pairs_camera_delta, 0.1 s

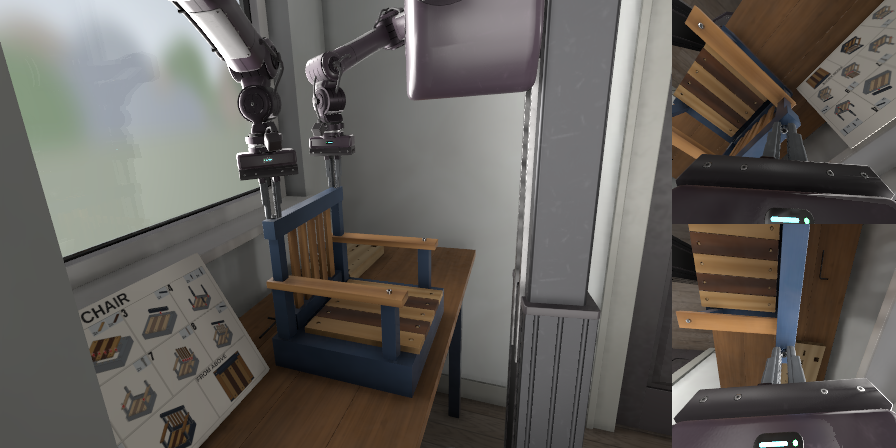R -3 -111 1052, 7 96 29, -97 -1 26, 8. L -126 -24 793, 7 96 28, -96 14 -23, 8. Base. Camera 546, -7 -96 -29

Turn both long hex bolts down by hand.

R: position x=+0 y=+0 z=+0 rotation rx=+1.7 ry=+23.9 rz=+7.1 grip=-8 | L: position x=+0 y=+0 z=+1 rotation rx=+1.8 ry=+24.4 rz=+7.2 grip=-8 | base forward=+0 left=+0 turn_left=+0.0
